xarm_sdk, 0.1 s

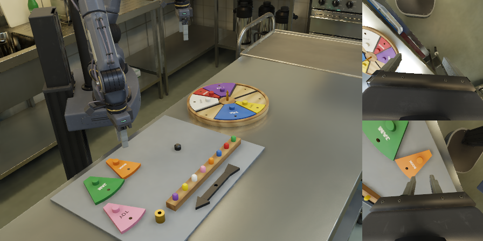R 91 -500 943, 1 0 -100, -30 95 0, 36. L 413 113 1078, 0 0 -100, 0 100 0, 110. Base. Camera 147 -1597 1666, 11 85 -52, 98 -17 -6
right.set_servo_cartesian([90.8, -500.1, 942.8, -179.9, 0.3, -162.4])
right.set_gripper_position(281)
left.set_servo_cartesian([412.8, 113.2, 1078.3, 179.9, -0.1, -180.0])
left.set_gripper_position(850)
base.move(0.0, 0.0, 0.0)

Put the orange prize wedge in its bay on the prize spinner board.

right.set_servo_cartesian([63.8, -513.9, 927.2, -180.1, 0.0, -161.5])
left.set_servo_cartesian([412.9, 113.4, 1078.2, 179.9, 0.0, -180.0])
base.move(-0.1, 0.0, 0.0)
